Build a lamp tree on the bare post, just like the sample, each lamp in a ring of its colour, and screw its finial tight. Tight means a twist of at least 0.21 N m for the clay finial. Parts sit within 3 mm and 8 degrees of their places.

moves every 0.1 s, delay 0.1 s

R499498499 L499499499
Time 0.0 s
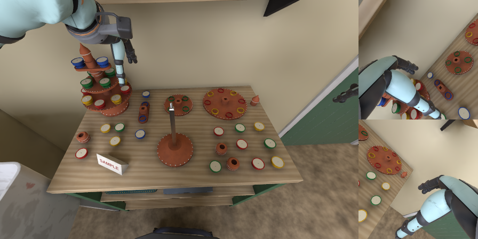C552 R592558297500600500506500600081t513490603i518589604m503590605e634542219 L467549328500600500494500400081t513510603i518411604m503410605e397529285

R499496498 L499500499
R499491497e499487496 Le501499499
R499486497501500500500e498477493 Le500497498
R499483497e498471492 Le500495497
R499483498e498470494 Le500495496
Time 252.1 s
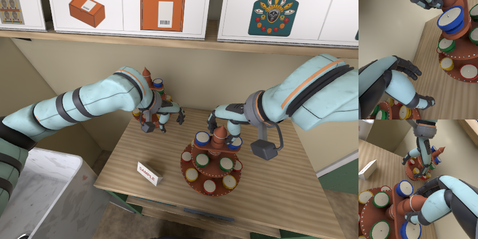C548 R524572301501600499439501579032t512517605i518562606m503561605e611521269 L493587322500600500420500440049t513492604i518430605m504430605e404562294

R500499500500451501500
R499498500500451501500
R499498500499451501500
R499499499499451501500
R498499499500454501500
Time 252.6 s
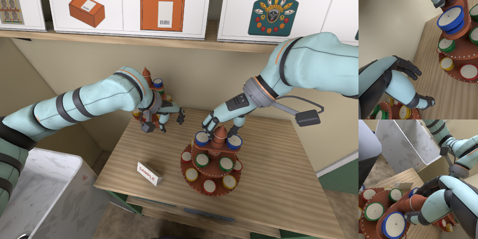C548 R525572301501600500401501490032t512517605i518562606m503561605e612533272 L493588322500600500420500440049t513492604i518430605m504430605e404562294

R498498499500471500500
hold
R500499498500498500500
hold
hold
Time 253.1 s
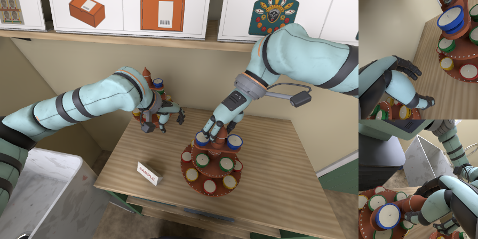C548 R524572301500600500410500456032t512517605i518562606m503561605e607537279 L493587322500600500420500440049t513492604i518430605m504430605e404562294

Rt500504500i500496500m501498501
Rt500506500i500494500m501496501
Rt500506500i500493500m500495500
Rt500506500i500494500m500494500
Rt500503499i500497499m500499499
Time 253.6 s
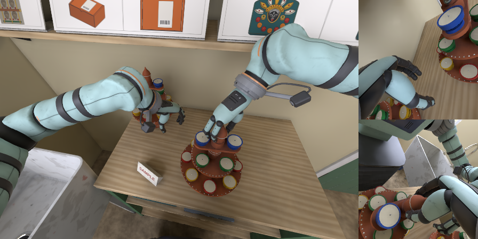C548 R524572301500600500410500456024t512520605i518557606m504558606e607537279 L493588322500600500420500440049t513492604i518430605m504430605e404562294

Rt501508498i500495498m500499499
R500498499500501500500
R500498499500505500500t501509498i499493499m500498500
R500498499500512500500
R500498498500528500500i499493498
R500499499500543499500m500498499
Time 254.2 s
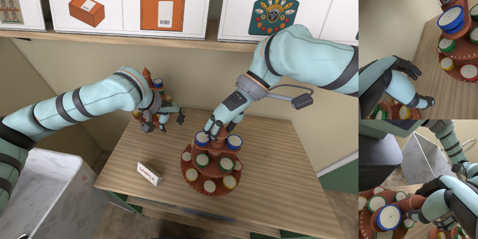C548 R524572301500600500408500461022t512522605i518556606m503556605e608537277 L493588322500600500420500440049t513492604i518430605m504430605e404562294

R500499499500550500500
R500498499501551500500
R501498499501551500500
R500498499501551501500
R500498499501552501500
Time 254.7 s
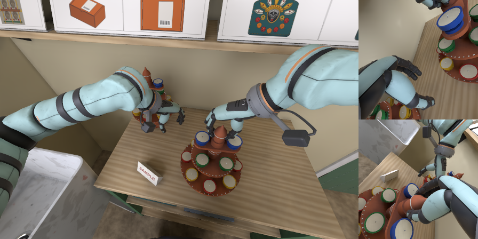C548 R524572301501600500414501551021t512522604i518556605m503556605e614526268 L493588322500600500420500440049t513492604i518430605m504430605e404563294

R500498499500552500500
R500498499500552500500
R500498499501552499500e453458515
R500498498501551499500
R501498498501548498500t504508499m500496499
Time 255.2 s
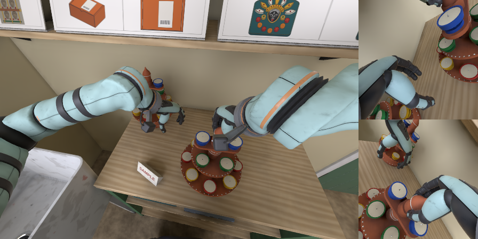C548 R524572301499600499485501599021t511522604i518556605m503556605e598509273 L493588322500600500420500440049t513492604i518430605m504430605e404562294

R502497498501530498500
R502497498501511499500
hold
hold
Rt503506498i500495499m500499499
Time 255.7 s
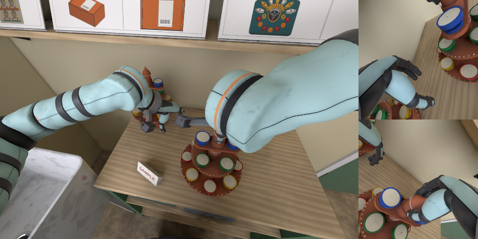C548 R524572301500600500540500592020t512523605i518556605m503555605e583498274 L493587322500600500420500440049t513492604i518430605m504430605e404562294

Rt500502500i500498500m500500499
Rt499500500i500501500m500501500
Rt500499500i500501500m500502501
Rt500498500i500502500m500502501
Rt500497500i500502500m500503500
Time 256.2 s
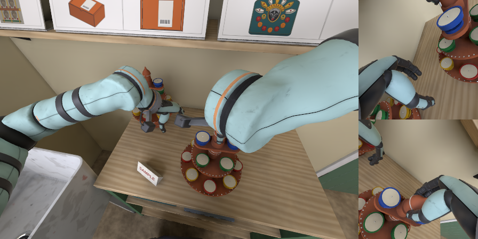C548 R524572301500600500540500592024t511521605i518558606m503557605e583497274 L493587322500600500420500440049t513492604i518430605m504430605e404562294

Rt500494500i500505500m500506500
R500499499t501493500i500506500m500507500
Rm500506500
hold
Ri499501500
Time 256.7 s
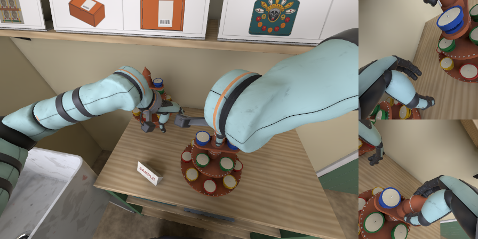C548 R524572301500600500540500592037t512514605i518564606m503564605e583497274 L493587322500600500420500440049t513492604i518430605m504430605e404562294

hold
R500499499500497500500
R500499499500479500500
R500499499500461500500
R502499499500453500500
R503499499500451501500
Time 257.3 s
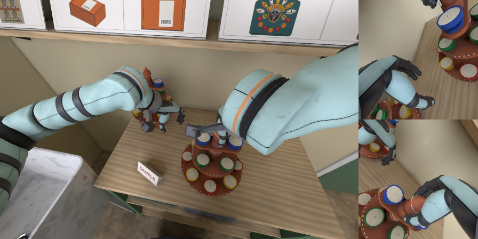C548 R524572301500600500519500598039t512513605i517565606m503565605e593504274 L493587322500600500420500440049t513492604i518430605m504430605e404562294

R502498499500452501500
R500498499500451500500
R499499499500451501500
R500499500500451501500
R500498501500451501500
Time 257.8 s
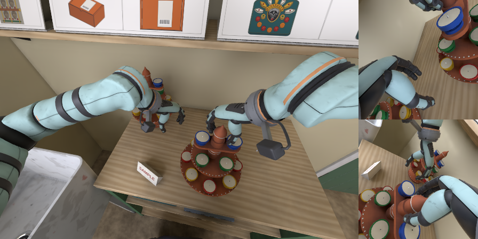C548 R524572301501600500433501575039t512513605i517565606m503565605e613522267 L493587322500600500420500440049t513492604i518430605m504430605e404562294

R500498501500452501500
R499499500500452501500
R498498499499453501500
R499491499499464501500
R499486499500477500500
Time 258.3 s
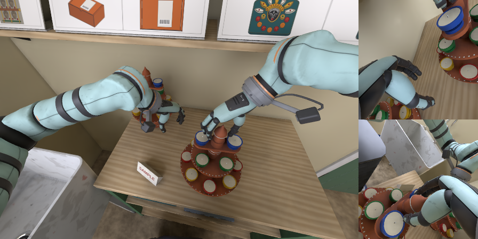C548 R524572301500600501400500492039t512513605i517565606m503565605e611534274 L493587322500600500420500440049t513492604i518430605m504430605e404562294

R499490498500489500500
hold
R500498499
hold
Rt501504500i500496500m500497500
